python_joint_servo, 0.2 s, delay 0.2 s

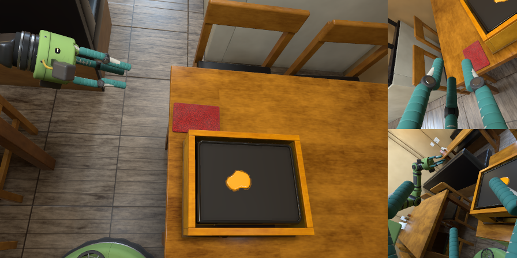R joints 22 36 5 94 -64 82 -43, 495 -191 337, 22 97 -7, 93 -23 -29, 102. L joints 2 51 23 106 93 -67 126, 512 351 299, 70 -57 -43, -70 -67 -25, 30. Torso joints 746. Camera 356 87 773, 36 16 -92, 70 -70 15
right.servo_j([0.392, 0.623, 0.079, 1.647, -1.115, 1.430, -0.752])
right.gripper.move(0.102)
left.servo_j([0.038, 0.882, 0.399, 1.858, 1.623, -1.177, 2.207])
left.gripper.move(0.030)
torso.move(0.746)

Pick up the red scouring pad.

right.servo_j([0.392, 0.622, 0.079, 1.645, -1.114, 1.431, -0.754])
left.servo_j([0.432, 0.828, -0.123, 1.746, 1.151, -1.147, 2.549])
